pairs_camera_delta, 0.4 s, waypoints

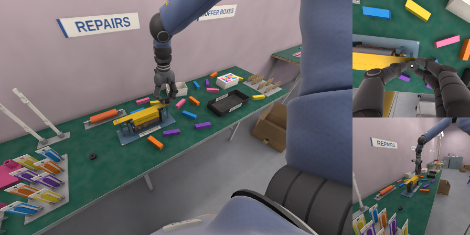R -58 -101 747, 0 71 71, 83 -39 39, 19, tips 0 -22 176, 15 20 177, -15 19 177. Base. Camera 1371, 0 -71 -71

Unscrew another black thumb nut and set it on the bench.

position x=+1 y=+0 z=-1 rotation rx=+0.1 ry=-30.7 rz=-30.1 grip=+1 thumb thumb_x=+0 thumb_y=-2 thumb_z=+0 index index_x=+0 index_y=+2 index_z=+0 middle middle_x=+0 middle_y=+2 middle_z=+0 | base forward=+0 left=+0 turn_left=+0.0
